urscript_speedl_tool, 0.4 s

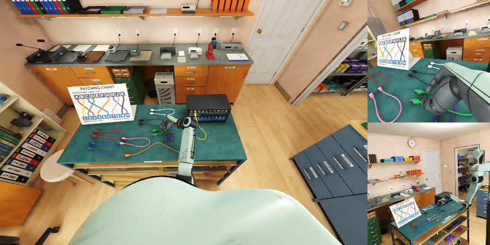R -159 740 525, -69 70 -19, -23 4 97, 9, tips 19 37 149, 21 76 150, 8 53 89, -14 48 80. Base. Head -31 52. Camera 1676, 0 79 62, 100 0 0

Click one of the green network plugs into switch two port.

speedl(in_tool([-0.002, 0.000, 0.028, 0.08, -0.04, -0.20]), a=5)
rq_move(236)
set_thumb([0.000, 0.000, 0.000])
set_index([0.000, 0.000, 0.000])
set_middle([0.000, 0.000, 0.000])
set_ring([0.000, 0.000, 0.000])
set_base([0.000, 0.000, 0.000])
set_head([0.00, 0.00])
